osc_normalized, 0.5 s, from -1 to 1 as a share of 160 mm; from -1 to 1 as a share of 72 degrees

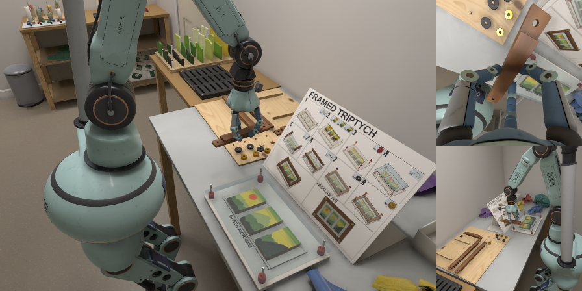R 324 -65 960, 0 -3 -100, -2 -100 3, 33, tips 0 -23 147, 21 14 148, -18 17 148. Base. Camera -69 -740 1478, 34 73 -59, 91 -42 -1

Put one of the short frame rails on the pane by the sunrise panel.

[-0.330, -0.475, -0.296, -0.003, 0.002, 0.000, 0.74, 0.000, 0.000, 0.000, 0.000, 0.000, 0.000, 0.000, 0.000, 0.000, 0.000, 0.000, 0.000]
